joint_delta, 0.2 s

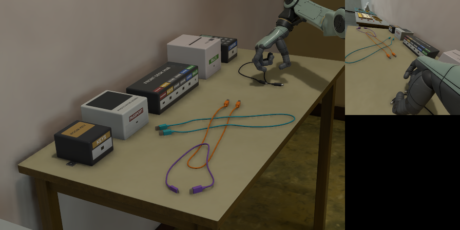R joints 80 37 56 41 -104 -69, 309 -500 58, -2 36 -93, 100 5 0, 27, tips 22 24 129, 22 89 130, 8 52 90, -14 48 80. Torso joints 674. Base. Camera 941 1376 805, -12 -90 -42, -99 16 -5

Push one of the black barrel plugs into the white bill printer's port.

R510508463492518472501t500499500i500501500m500500500r500500500
